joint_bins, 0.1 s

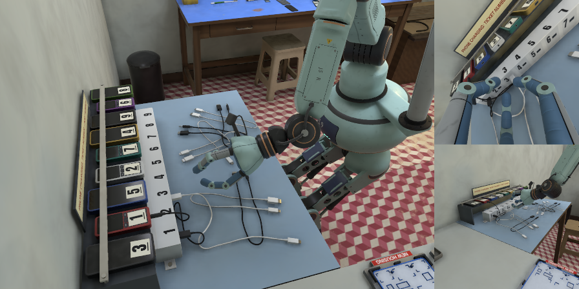R joints -41 34 106 -117 52 -53, 562 299 104, 91 -10 -41, -42 -26 -87, 26, tips 0 -21 147, 18 11 147, -19 10 146. Torso joints 203. Base. Camera 659 833 672, -18 -73 -66, -97 24 0

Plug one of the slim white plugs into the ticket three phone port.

128 127 129 129 128 127 48 128 128 128 128 128 128 128 128 128 128 128 128 128
